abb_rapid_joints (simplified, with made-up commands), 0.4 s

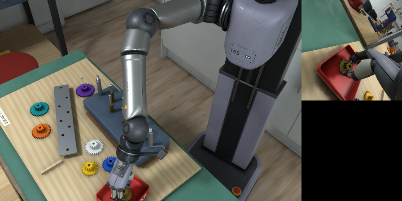R joints 102 19 44 73 -103 -30 64, 642 -68 896, 0 0 -100, 99 13 0, 18, tips 13 23 104, 20 54 105, 5 54 106, -8 36 47. Torso joints 815. Base. Camera 928 239 1730, -54 -40 -74, -60 80 1
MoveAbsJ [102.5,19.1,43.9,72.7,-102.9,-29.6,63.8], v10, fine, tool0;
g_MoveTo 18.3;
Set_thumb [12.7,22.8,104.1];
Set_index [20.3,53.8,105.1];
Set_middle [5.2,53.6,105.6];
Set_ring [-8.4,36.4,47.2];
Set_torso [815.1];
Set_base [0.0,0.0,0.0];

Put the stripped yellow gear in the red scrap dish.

MoveAbsJ [102.6,19.1,44.0,72.7,-102.6,-29.7,63.6], v10, fine, tool0;
g_MoveTo 24.2;
Set_thumb [12.5,19.4,104.4];
Set_index [20.3,57.5,105.1];
Set_middle [5.1,57.2,105.7];
Set_ring [-8.4,35.6,46.8];
Set_base [-0.1,0.0,0.0];
